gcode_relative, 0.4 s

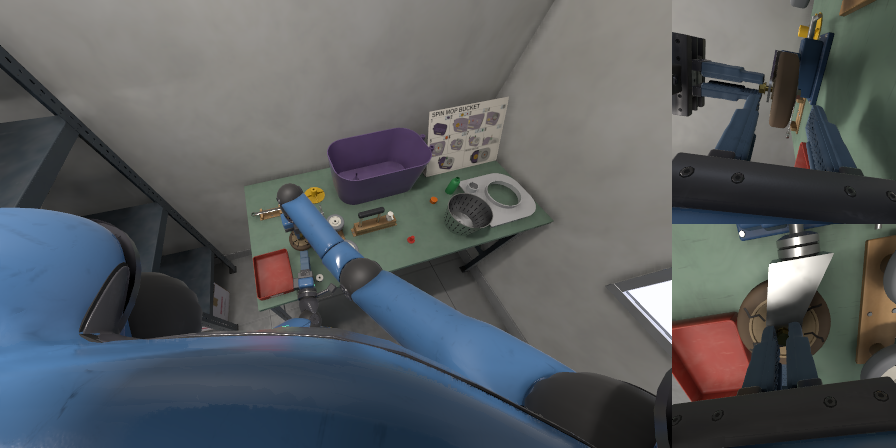R 469 231 116, 0 0 -100, 51 -86 0, 12. L 394 197 77, 94 34 0, 0 0 -100, 47. Base. Camera 97 15 853, 51 11 -85, 21 -98 0

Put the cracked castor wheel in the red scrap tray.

T1 G91 G1 X-0.7 Y0.5 Z3.0 A-0.1 B-0.1 C2.4 S0.0
